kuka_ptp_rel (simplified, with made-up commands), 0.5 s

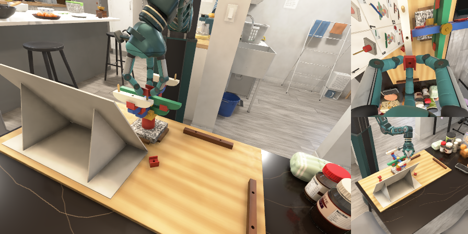R joints 10 21 92 -29 -89 -130, 514 -121 246, 0 5 -100, -42 91 5, 25, tips 0 -22 152, 20 11 152, -15 9 150. Torso joints 831. Base. Camera 955 -104 444, -83 13 -54, 8 99 12

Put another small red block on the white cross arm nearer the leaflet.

PTP_REL {A1 0.04, A2 0.66, A3 2.19, A4 0.02, A5 -2.46, A6 -1.41}
GRIP(5.7)
SET_index({index_x 0.9, index_y -1.1, index_z 0.0})
SET_middle({middle_x 1.0, middle_y -0.9, middle_z -0.2})
